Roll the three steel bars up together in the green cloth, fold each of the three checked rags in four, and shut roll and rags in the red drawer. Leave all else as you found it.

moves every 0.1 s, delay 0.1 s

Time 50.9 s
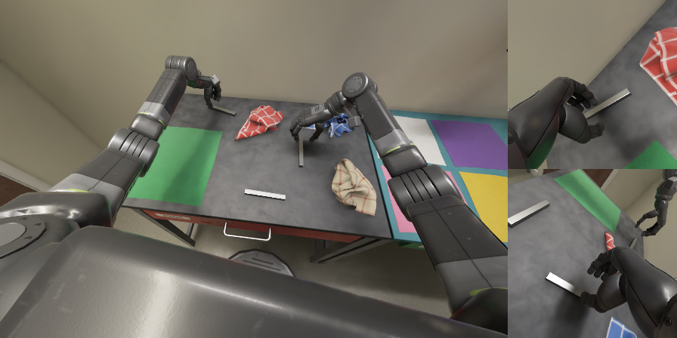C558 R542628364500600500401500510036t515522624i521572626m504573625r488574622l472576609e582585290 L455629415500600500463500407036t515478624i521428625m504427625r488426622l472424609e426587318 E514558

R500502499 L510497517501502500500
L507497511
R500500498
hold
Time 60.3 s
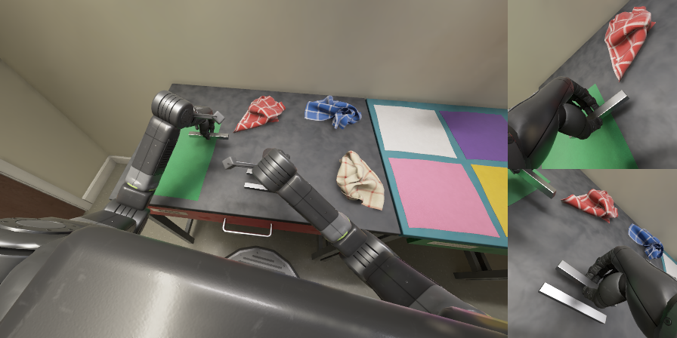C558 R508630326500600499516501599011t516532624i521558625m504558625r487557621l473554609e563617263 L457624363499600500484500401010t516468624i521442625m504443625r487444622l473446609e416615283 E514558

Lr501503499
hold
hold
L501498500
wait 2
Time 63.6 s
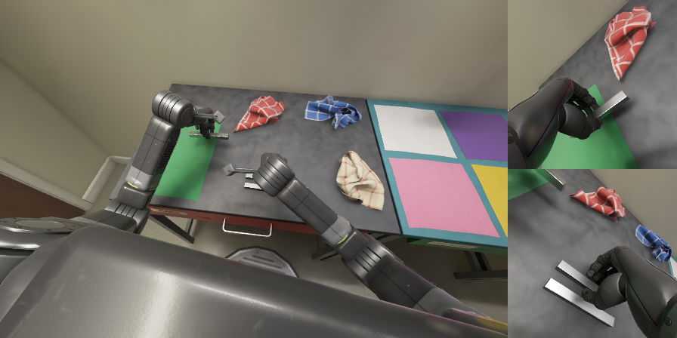C558 R507635326500600499511501599022t515528624i521565626m504566626r487566622l472567609e564618261 L457624364499600500484500401011t515468624i521442625m504443625r488444622l473446609e416615283 E514558

R504471499501497500500 L504498496500501500500
R510470499500496500500 L508499493
R520472499500494500500e517492509 L516499489
R531476500500493500500e534488509 L524499485500501500500
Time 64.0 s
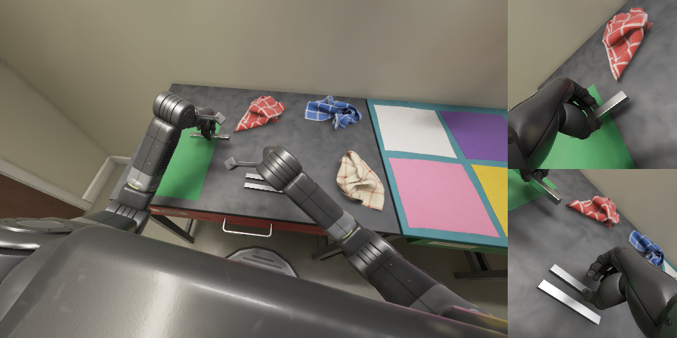C558 R509626326500600500508500600022t515528624i521565626m504566626r487566622l472567609e565617264 L459624362499600500483500402011t515468624i521442625m504443625r488444622l473446609e417616283 E514558

R542481500500492500500e548484505 L532499481500502500500
R548483500500492500500t500498500i500502500m500502500r500502500l500503500e550485498 L537500478500502500500
R548485499500491500500t500495500i500505500m500504500r500505500l500505500e546487490 L539501477500502500500
R547487499500491501500i500504500m500504500 L539501477
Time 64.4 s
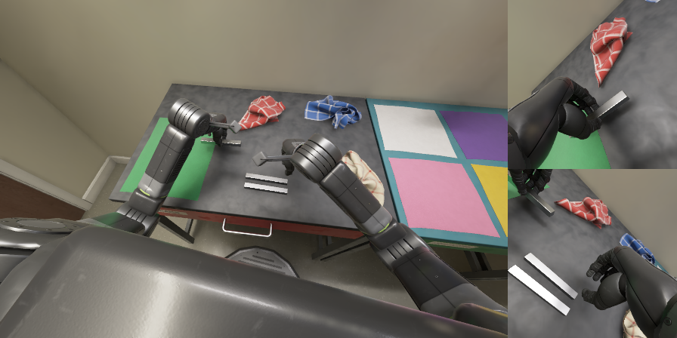C558 R524618326501600500497500600024t515528624i521566626m504566626r487567622l472569609e579611266 L470624355499600500481500402011t515468624i521442625m504443625r488444622l473446609e421618282 E514558

R544488499500492500500t500497500 L537502479500502500500
R541490500499492500500 L536502480
R539490501500492500500 L535503481
R539491501500492500500 L536504481499501500500
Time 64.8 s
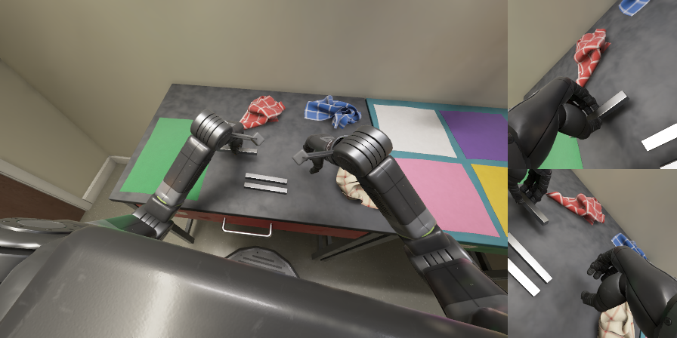C558 R540614326500600499486501599031t515524624i521570626m504570626r487571622l472572609e593607260 L484626348499600500479500402011t515468624i521442625m504443625r488444622l473446609e429621280 E514558

R539492501500492500500 L538505481499502500500e520503499
R538493501500492500500 L538506480e512499505
R535494501500493500500 L536506482500502500500e504495512
R531496501500493500500 L532506484e504495513
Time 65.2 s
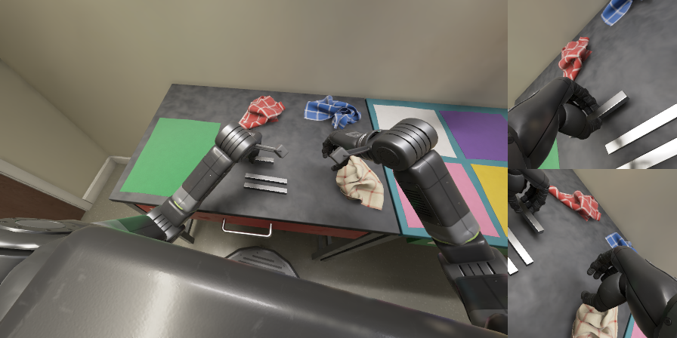C558 R554612327500600500476500597031t515524624i521570626m504570626r487571622l472572609e604602254 L498629341499600500477499403011t515468624i521442625m504443625r488444622l473446609e436622280 E514558

R524497501500495500500 L526505487e504496512
R517498501500496500500 L519504490e502496511
R509498500 L510501494e499497509
Lm501508496r500502499
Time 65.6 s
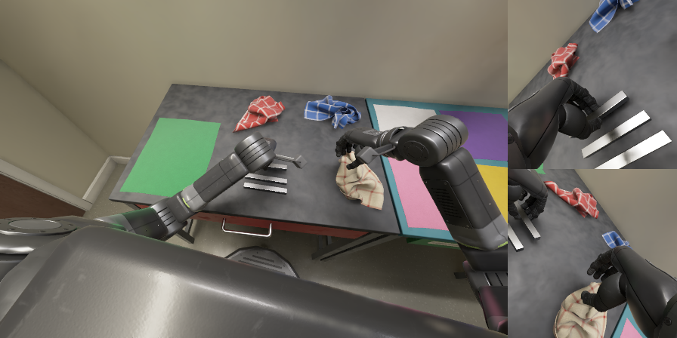C558 R563611328500600500469500595031t515524624i521570626m504570626r487571622l472572609e610598249 L507631336499600500476500403011t515468624i521442625m504443625r488444622l473446609e437620285 E514558

hold
hold
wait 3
R498500500 L499499501
R497500500 L498499501
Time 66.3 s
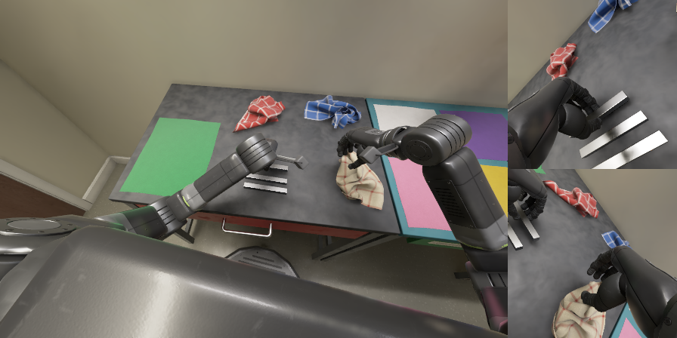C558 R563611328500600500469500595031t515524624i521570626m504570626r487571622l472572609e611598248 L508631336499600500476500403010t515468624i521442625m505443625r488444622l473446609e437619286 E514558

hold
hold
hold
L500501499
L500503498
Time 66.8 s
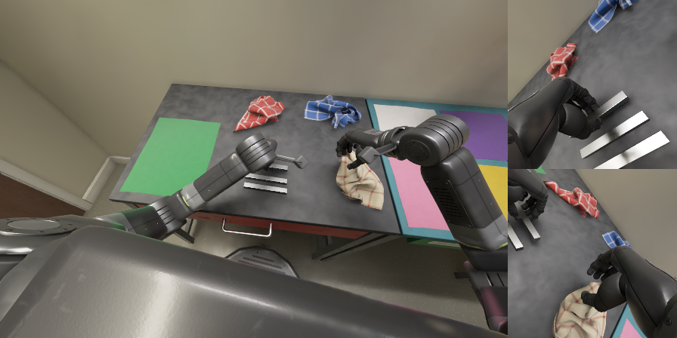C558 R563611328500600500469500595031t515524624i521570626m504570626r487571622l472572609e611598249 L507631336499600500476499403010t515468624i521442625m505443625r488444622l473446609e437619286 E514558

L500507498
L499509498
L499509498
L499505498
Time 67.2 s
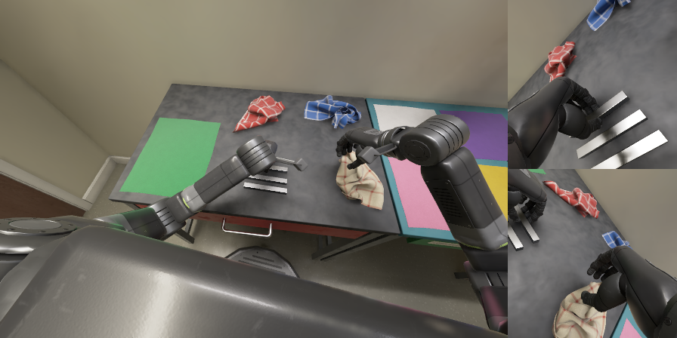C558 R563611328500600500469500595031t515524624i521570626m504570626r487571622l472572609e611598249 L508634336499600500476499403010t515468624i521442625m505443625r488444622l473446609e436620285 E514558

L499502499
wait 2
Lt499486495i500507497m500506497r500501500
Lt500495499i500503499m500502499
Lt500501500i500499500m500499500r500499500l500499500
Lt500501500i500499500m500499500r500499500l500498500
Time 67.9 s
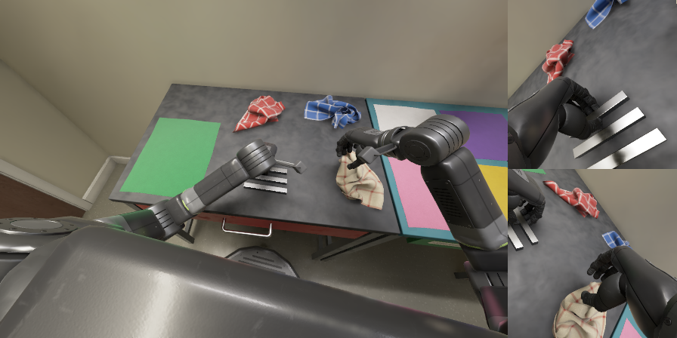C558 R563611328500600500469500595031t515524624i521570626m504570626r487571622l472572609e611598249 L508635336499600500476500403012t516469624i521441625m504442625r488443622l473446609e436620284 E514558

Lt500502500i500498500m500498500r500498500l500497500
Lt500502500i500498500m500498500r500497500l500497500
Lt500504500i500494500m500494500r500493500l500494500
Lt500502500i500495500m500494500r500492500l499490500
Lt499500500l500492500
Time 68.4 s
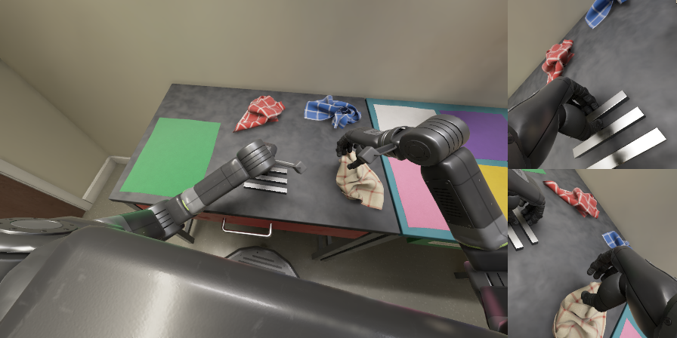C558 R563611328500600500469500595031t515524624i521570626m504570626r487571622l472572609e611598249 L508635335499600500476499403018t516472624i521438625m504439625r488440622l473442609e436620284 E514558

Lr500498500l500494500
hold
Lt500499500
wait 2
L499498500
L499497500
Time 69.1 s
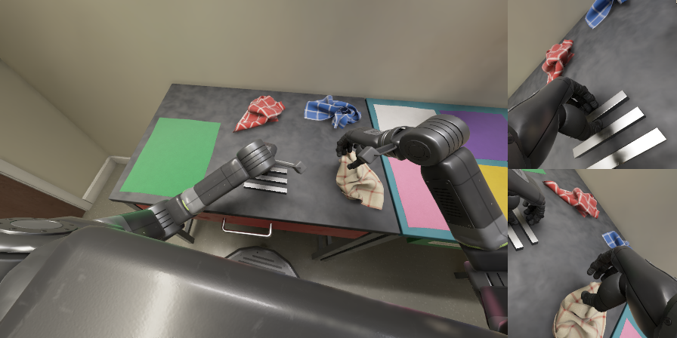C558 R563611328500600500469500595031t515524624i521570626m504570626r487571622l472572609e611598249 L508635335499600500476499403022t515472624i521435625m504435625r488434622l473432609e436620284 E514558

L500494500
L500493499
L500493499
L499493499
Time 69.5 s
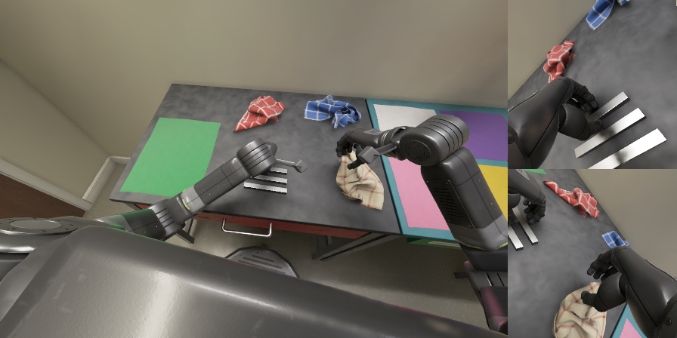C558 R563611328500600500469500595031t515524624i521570626m504570626r487571622l472572609e611598249 L508634336499600500476500403022t515472624i521435625m504435625r488434622l473432609e436620285 E514558

L499493500
L499494500500499500500
L499495499
L499495499t500503500i500497500m500497500r500497500l500497500
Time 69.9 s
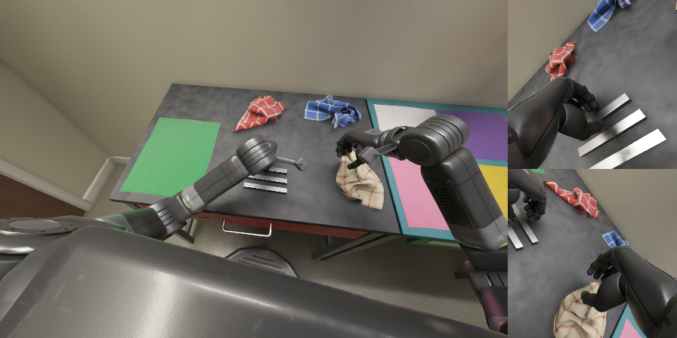C558 R563611328500600500469500595031t515524624i521570626m504570626r487571622l472572609e611598249 L508632335499600500476500403022t515472624i521435625m504435625r488434622l473432609e437620285 E514558

L499494498t500508500i500492500m500492500r500491500l500491500
L499494498500499499500t500514500i500487500m500487500r500486500l500488500
L499495496t500517500i500484500m500484500r500485500l500484500
L499496495500498500500t500518500i500482500m500482500r500483500l500484499
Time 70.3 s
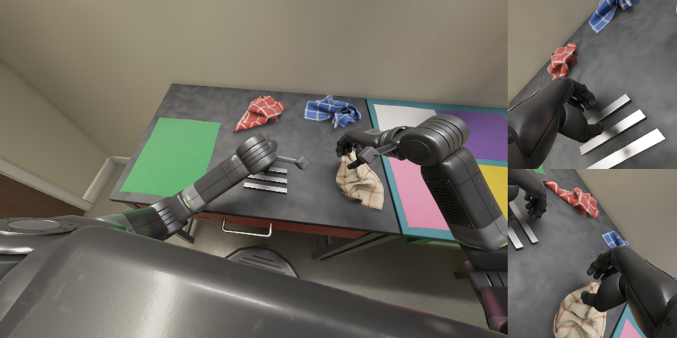C558 R563611328500600500469500595031t515524624i521570626m504570626r487571622l472572609e611598249 L508630335499600500477500403036t515479625i521427626m504427625r488426622l472425609e438620286 E514558

L499496494t500518500i500482500m500482500r500483500l500484497
L499496494t500518500i500482500m500482500r500484499l500486495
L498498494500499500500t500517499i500485499m500483500r500486499l500488494
L499499494i500491498l500492496
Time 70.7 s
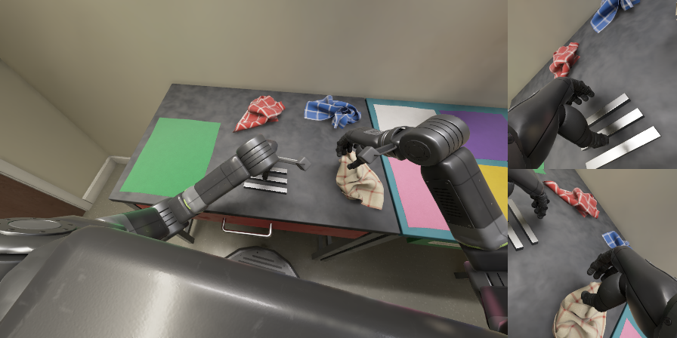C558 R563611328500600500469500595031t515524624i521570626m504570626r487571622l472572609e611598249 L507629333499600500479500402082t515502625i521404626m504405626r487405622l472404607e439620285 E514558

L499500495500499500500r500493500l499494497
L499499495500499500500r500495500
L498500495r500497500
L498500494500499500500
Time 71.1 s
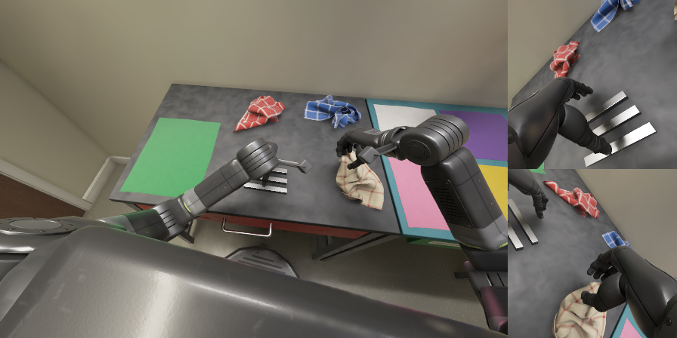C558 R563611328500600500469500595031t515524624i521570626m504570626r487571622l472572609e611598249 L507629331499600500480500402096t515512623i521399626m504394626r487394622l472396603e439620284 E514558

L498501494500499500500
L499500494
L499501494500499500500
L499501494
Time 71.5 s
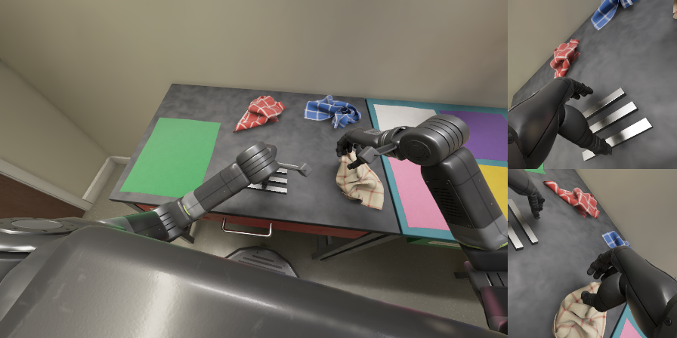C558 R563611328500600500469500595031t515524624i521570626m504570626r487571622l472572609e611598249 L507629329499600500481500402096t515512623i521399626m504394626r487393621l472396602e439621283 E514558

L498502494500499500500
L498502495500499500500
L498502496
L499501497
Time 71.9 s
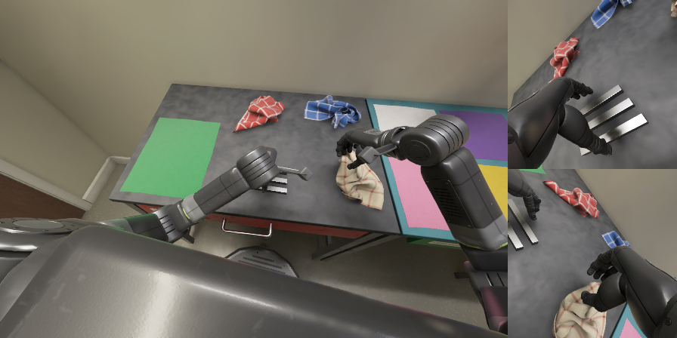C558 R563611328500600500469500595031t515524624i521570626m504570626r487571622l472572609e611598249 L507630327499600500483500402096t515512623i521399626m504394626r487393621l472396602e438622281 E514558

hold
hold
hold
hold
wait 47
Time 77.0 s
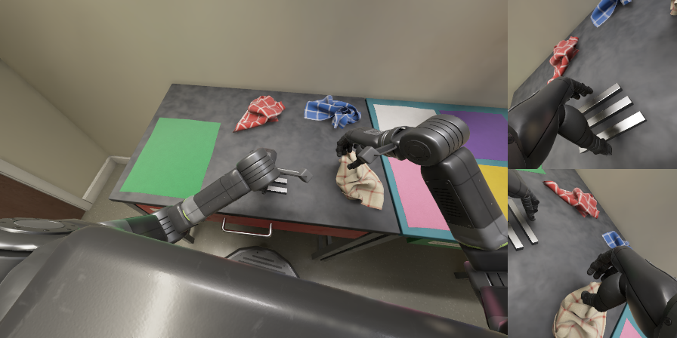C558 R563611328500600500469500595031t515524624i521570626m504570626r487571622l472572609e611598249 L507630326499600500483500401096t515512623i521398625m504394626r487393621l472396602e438622281 E514558

L499502500
L499504500
L499507500
L500508500
L500509500
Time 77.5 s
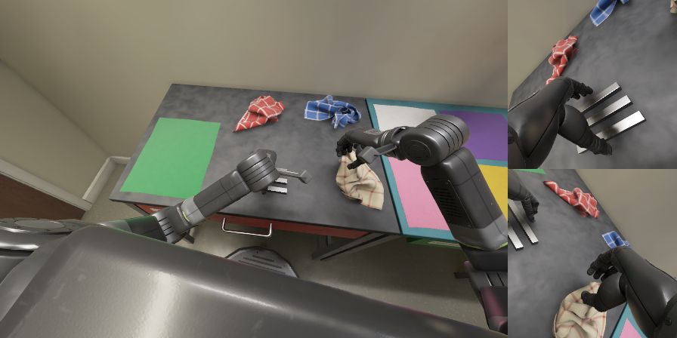C558 R563611328500600500469500595031t515524624i521570626m504570626r487571622l472572609e611598249 L507632326499600500483500401096t515512623i521398625m504394626r487393621l472396602e438622280 E514558

L500509500
L499507500
L499505500
hold
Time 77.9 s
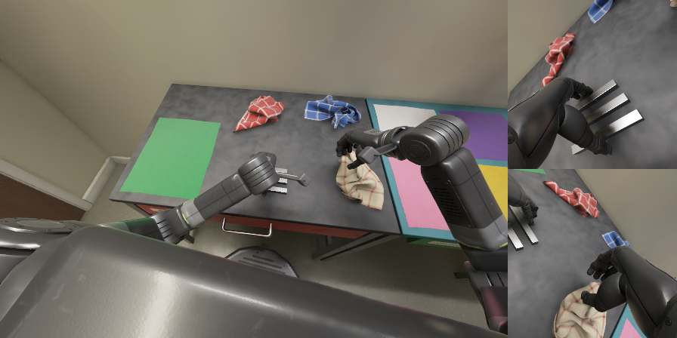C558 R563611328500600500469500595031t515524624i521570626m504570626r487571622l472572609e611598249 L507635326499600500483500401096t515512623i521398625m504394626r487393621l472396602e437623279 E514558

hold
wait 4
Lt500494502i500499500m500502500r500502500l500501501
Lt500487502i500505500m500507500r500508500l501505503
Lt500484501i500510500m500512500r500512500l501508504
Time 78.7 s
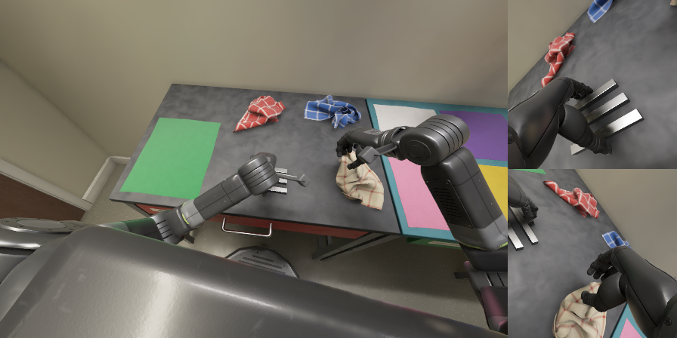C558 R563611328500600500469500595031t515524624i521570626m504570626r487571622l472572609e611598249 L507636326499600500483500401096t515509624i521398625m504395626r487394622l472397603e436623278 E514558

Li500511500m500511500r500512500l501508504
Lt500505500i500501500m500511500r500512500l500508504
Li500494500m500512500r500512500l500508503
Lt500493500i500501500m500499500r500501500l500504502
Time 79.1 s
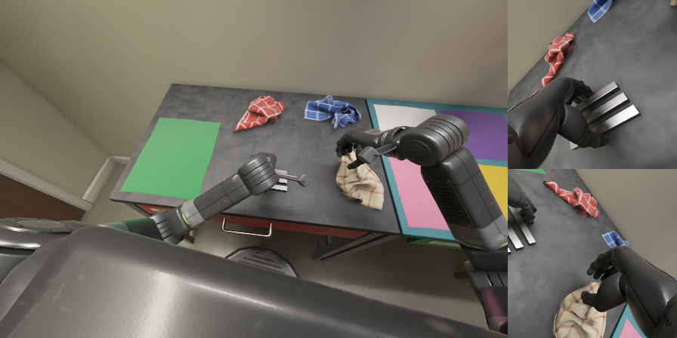C558 R563611328500600500469500595031t515524624i521570626m504570626r487571622l472572609e611598249 L507636326499600500483500401079t515502625i521406626m504409626r487409622l472407608e436623278 E514558

Lt501476499i500511500m500499500r500502500
Lt502463496i499519500m500501499r500498500
Lt503459491i499521499m500508499r500505500
Lt502472493i499515499m500506499r500503500
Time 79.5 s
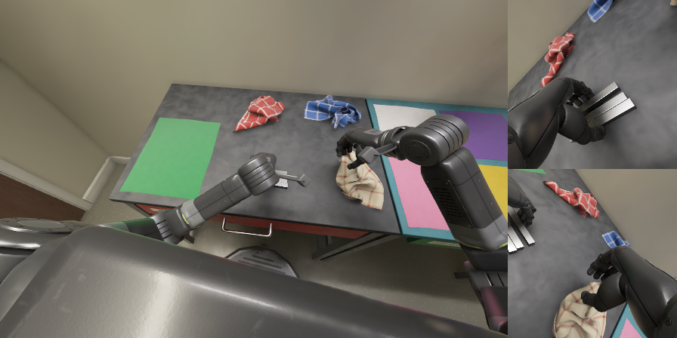C558 R563611328500600500469500595031t515524624i521570626m504570626r487571622l472572609e611598249 L507636326499600500483500401049t516479624i521417626m504412625r487412622l473411609e436623278 E514558

Lt499516501i500500499m500504501r500504500l500504500
L499499501t499520501l500504500
Lt499522500l500504500
Lt500509500i501501500m500502500l499499499
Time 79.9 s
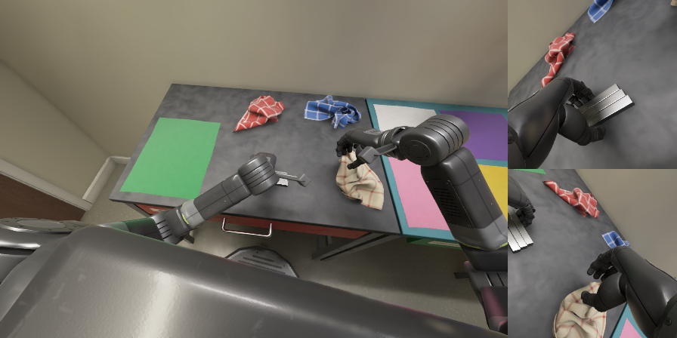C558 R563611328500600500469500595031t515524624i521570626m504570626r487571622l472572609e611598249 L507636326499600500483500401057t515488624i521417625m504416626r487416622l474417611e436623278 E514558

R499499500 Lt500499500l499496498
Lt500495500l499496498
Lt500496500m499502499l499496498
Ll499496498
